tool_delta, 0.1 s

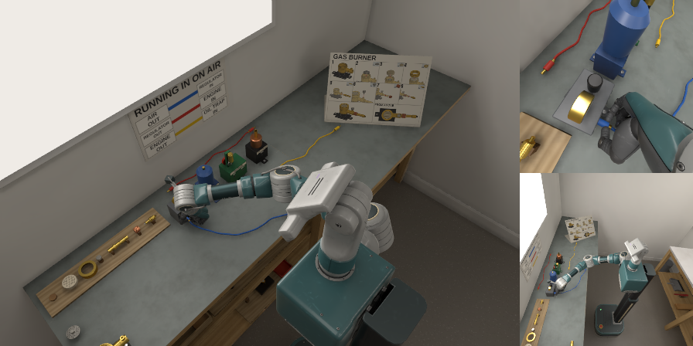R -294 1201 777, -46 88 -15, 63 44 64, 3, tips 18 34 106, 18 59 109, 7 45 62, -10 44 56, -22 42 50. Base. Camera 1227, -2 77 64, 100 3 0

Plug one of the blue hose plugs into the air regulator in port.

R498500501500500500503t500496500i500503499m500500500r500500500l500500500 B500500500
